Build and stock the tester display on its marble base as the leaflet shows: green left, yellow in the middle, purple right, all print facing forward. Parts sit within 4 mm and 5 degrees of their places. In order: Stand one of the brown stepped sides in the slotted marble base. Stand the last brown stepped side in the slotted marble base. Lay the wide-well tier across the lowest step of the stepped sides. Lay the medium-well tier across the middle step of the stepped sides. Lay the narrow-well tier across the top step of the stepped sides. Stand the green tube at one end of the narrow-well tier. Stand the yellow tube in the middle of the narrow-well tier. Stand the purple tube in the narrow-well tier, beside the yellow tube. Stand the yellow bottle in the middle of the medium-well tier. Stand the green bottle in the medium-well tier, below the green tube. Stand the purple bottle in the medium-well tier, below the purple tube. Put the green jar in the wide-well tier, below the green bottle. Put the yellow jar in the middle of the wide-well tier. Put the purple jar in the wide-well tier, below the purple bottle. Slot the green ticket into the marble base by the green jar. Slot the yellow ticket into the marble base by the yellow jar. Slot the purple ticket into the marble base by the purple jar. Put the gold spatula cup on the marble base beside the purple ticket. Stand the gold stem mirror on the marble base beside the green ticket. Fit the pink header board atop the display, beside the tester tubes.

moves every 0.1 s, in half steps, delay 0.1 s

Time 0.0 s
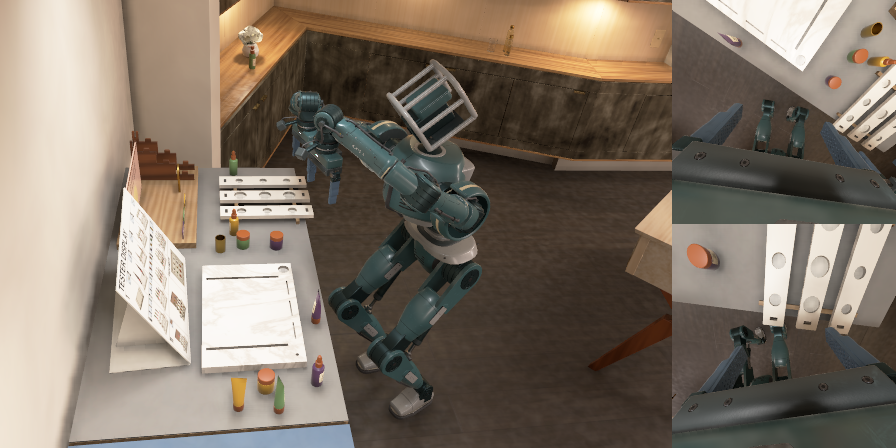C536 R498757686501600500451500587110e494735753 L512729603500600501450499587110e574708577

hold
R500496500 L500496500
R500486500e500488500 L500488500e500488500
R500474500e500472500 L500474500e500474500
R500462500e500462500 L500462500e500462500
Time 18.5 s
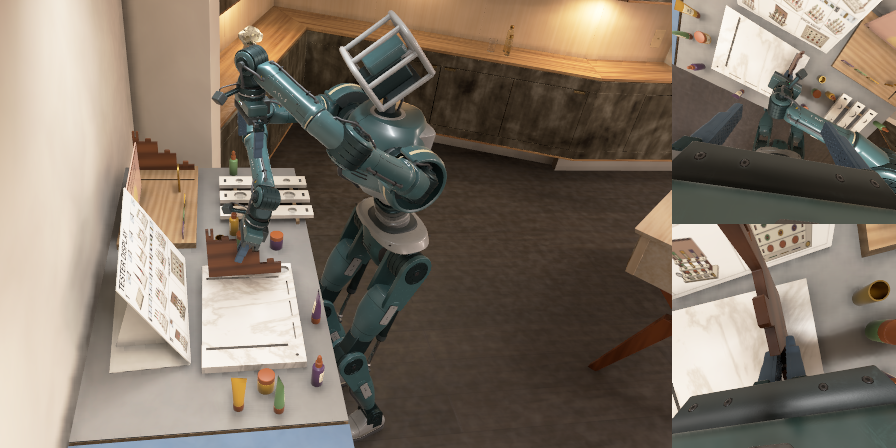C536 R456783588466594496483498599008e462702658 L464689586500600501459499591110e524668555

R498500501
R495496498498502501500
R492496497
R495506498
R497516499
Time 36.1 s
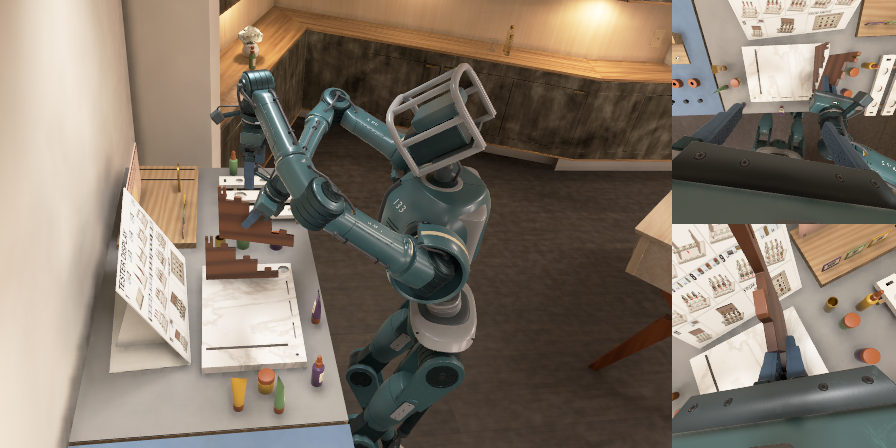C536 R462752585445583507509498600008e515689651 L471689553501600500511500599110e507668495

R504536397497488499500
R505542399500488500500
R503544400500488500500
R503546400500488500500
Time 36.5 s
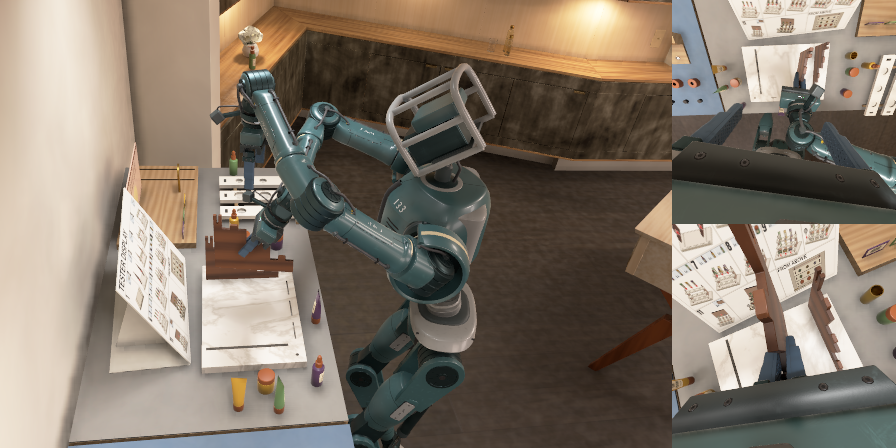C536 R462759563445583502501499600008e508693632 L471689553501600500511499599110e507668495

R505546399500488500500e489534411
R506544401498488501500e496530412
R503546400498486501500
R502546402500486500500
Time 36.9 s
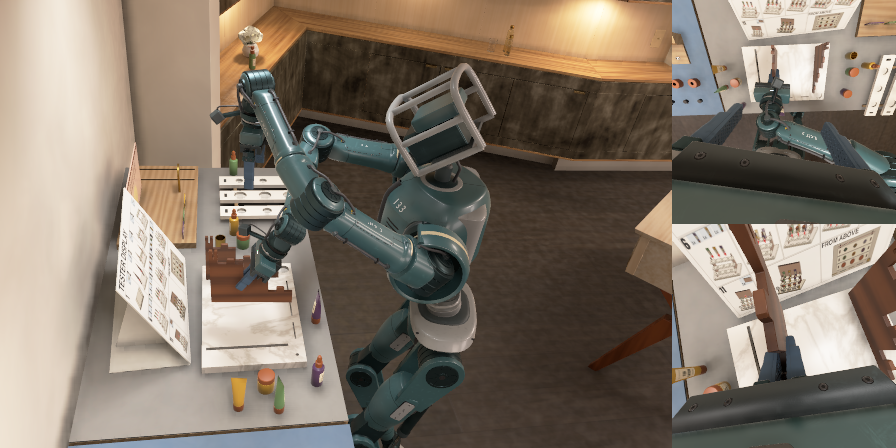C536 R463769541445583497492498600008e506700613 L471690553501600500511499599110e507668495

R503548409499488498500
R504550437
R502550468498496501500e508530462
R497530490e504512482
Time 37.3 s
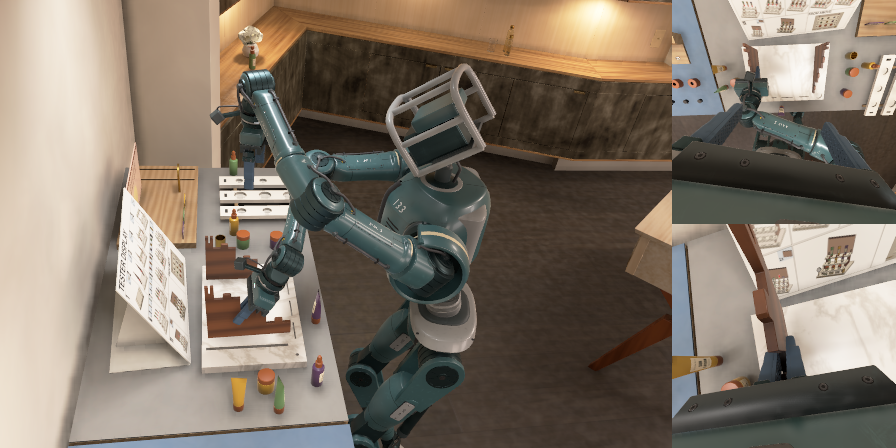C536 R464779523446584493485499599008e508710597 L471689552501600501511499599110e507668495

Re502504495
R501500502
hold
R500500500
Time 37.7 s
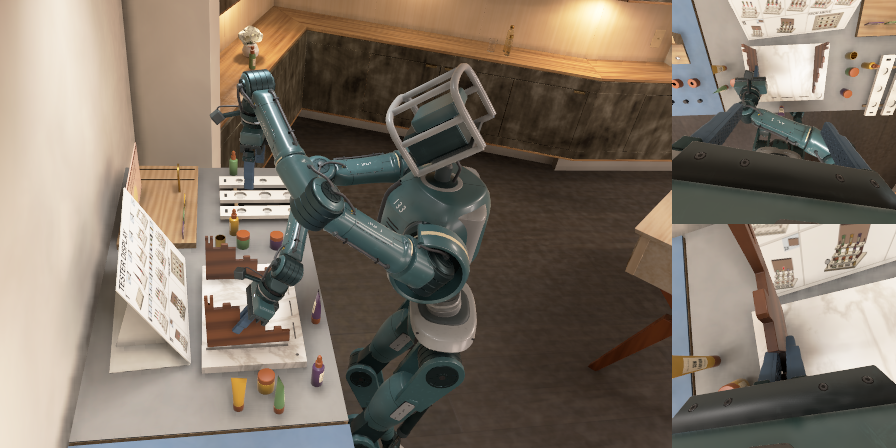C536 R464783521445583492484499599008e508712595 L471689553501600500511499599110e507668495

R499508498e500516496
R498516496502500499500e502526495
R498512496e502522495
R498504496e501518497
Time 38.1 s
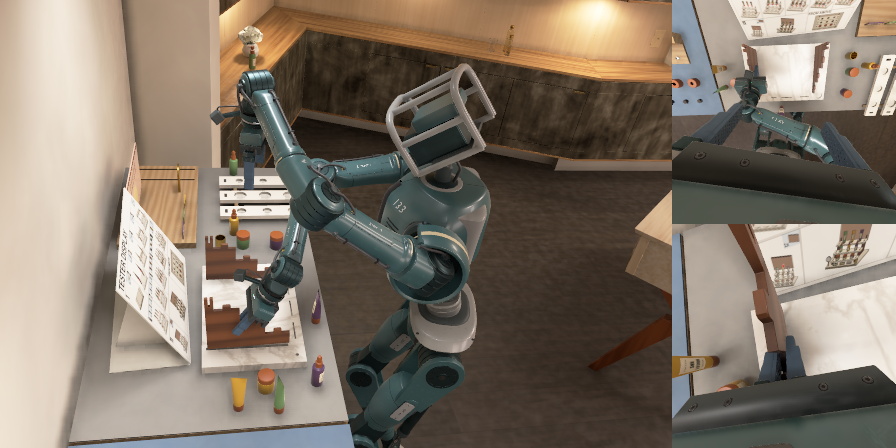C536 R464785521446584492484499599008e508715595 L471690552501600501511499599110e507668495

R500502496
R500502496
R497504499498500501500
R496506500499498503500
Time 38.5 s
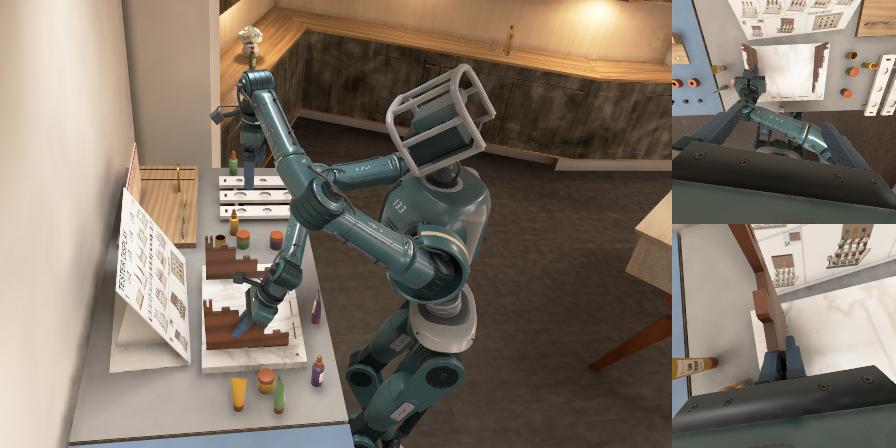C536 R463786520445584493484498599008e509717594 L471689553501600501511499599110e507668495

R496508502499498503500
R498506501498500505500
R499508503
R499506503
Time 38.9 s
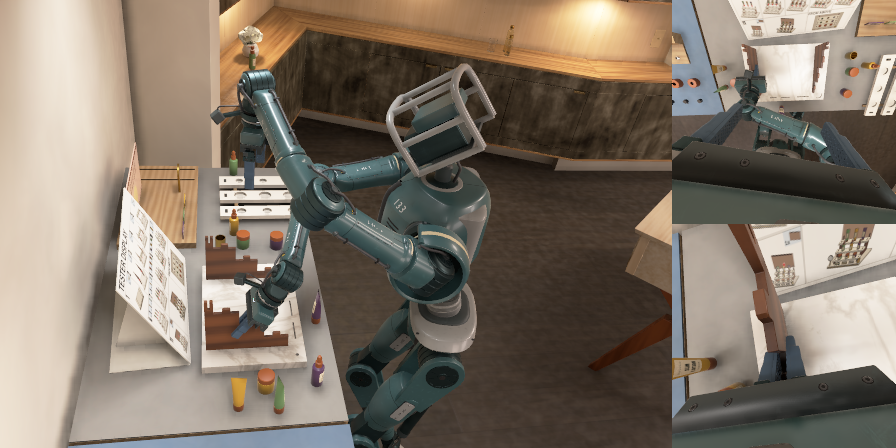C536 R463787521444582492484498599008e509718594 L471689553500600501511499599110e507668495

hold
R500500500
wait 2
R500508500
R500516500
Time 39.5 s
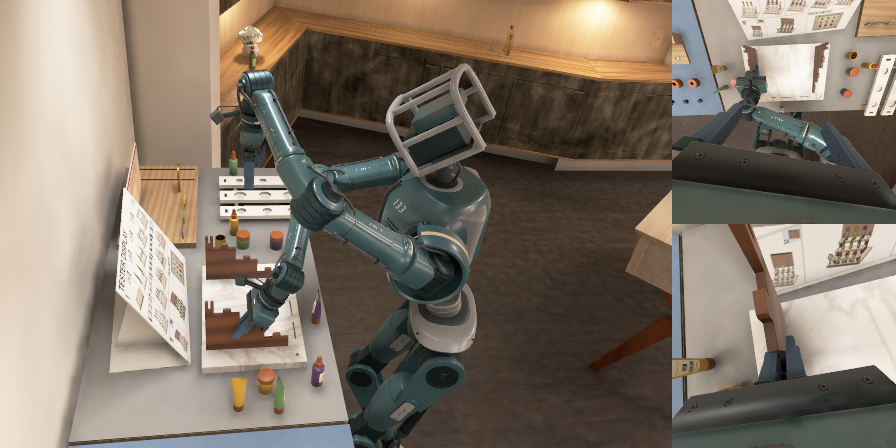C536 R463788521443582492484498599008e509718595 L471689553501600501511499599110e507668495

R500514500e502516499
R500504500500500500518
hold
hold
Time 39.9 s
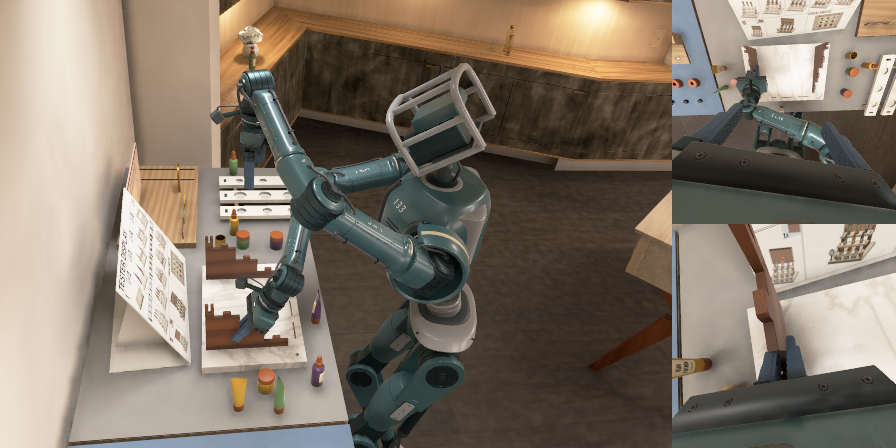C536 R463790521443582492484498599013e509720594 L471689553501600500511499599110e507668495

hold
hold
hold
hold
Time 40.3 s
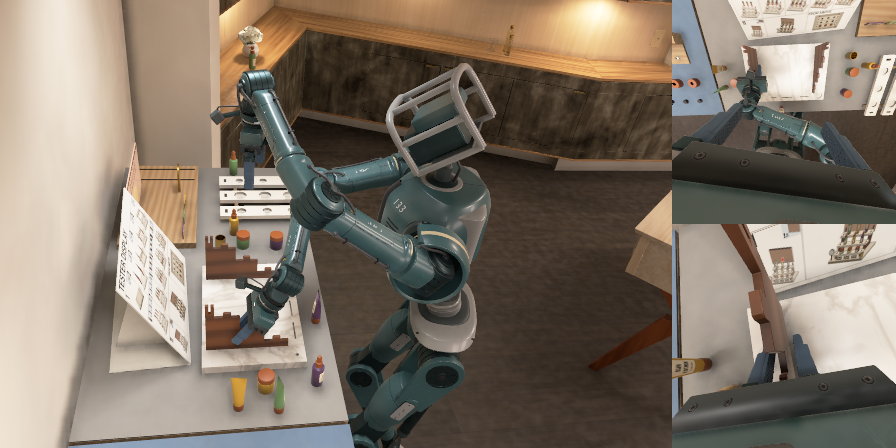C536 R463790521443582492484498599026e509720595 L471690553501600501511499599110e507668495

hold
hold
R500496500
R500470500
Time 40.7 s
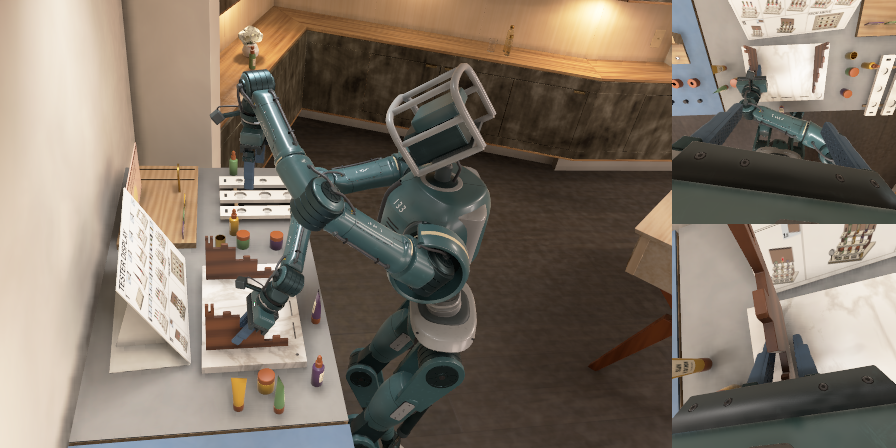C536 R463790521443582492484498599026e509720595 L471689553501600501511499599110e507668495

R500436500
R500410500
R500402500e495444512 Le502500499
R500426500
